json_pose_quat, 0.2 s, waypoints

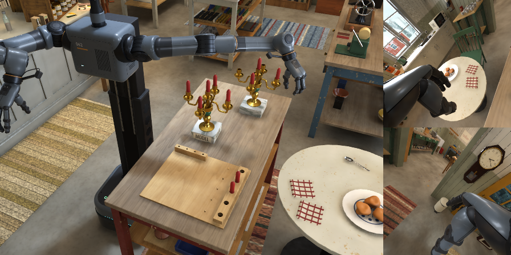R 606 -25 424, 0 0 -100, 100 0 0, 96, tips 17 -13 122, 29 106 123, 6 107 125, -18 107 121. L -104 885 345, -2 0 -100, -53 -85 1, 38, tips 17 -19 124, 26 -74 125, 6 -74 125, -13 -40 67. Base. Camera 1306 944 1205, -72 -28 -63, -36 93 0
{"right": {"position": [0.606, -0.025, 0.424], "rotation": [0.000, 0.707, 0.707, 0.000], "gripper": 0.096, "thumb": [0.017, -0.013, 0.122], "index": [0.029, 0.106, 0.123], "middle": [0.006, 0.107, 0.125], "ring": [-0.018, 0.107, 0.121]}, "left": {"position": [-0.104, 0.885, 0.345], "rotation": [0.004, 0.961, -0.278, -0.012], "gripper": 0.038, "thumb": [0.017, -0.019, 0.124], "index": [0.026, -0.074, 0.125], "middle": [0.006, -0.074, 0.125], "ring": [-0.013, -0.040, 0.067]}, "base": [0.000, 0.000, 0.000]}

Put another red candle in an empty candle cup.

{"left": {"position": [-0.047, 0.897, 0.332], "rotation": [0.001, 0.939, -0.344, -0.008], "index": [0.026, -0.073, 0.124], "middle": [0.006, -0.074, 0.124]}}
